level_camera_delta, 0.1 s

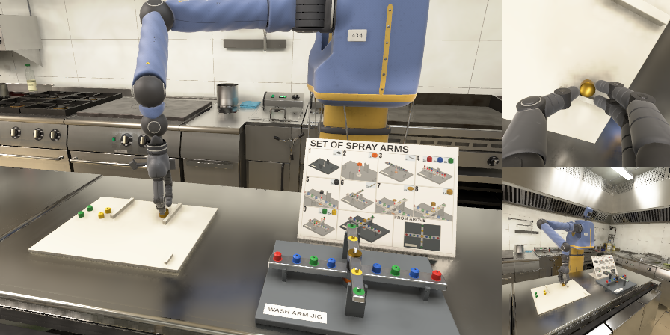R -283 514 1010, 0 100 1, -10 -1 99, 26, tips 0 -24 175, 15 25 177, -15 25 177. Base. Camera 565, 0 36 93, 100 0 0

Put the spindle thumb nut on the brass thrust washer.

R499507500500500500505t500496501i500501501m500502501 B500500500
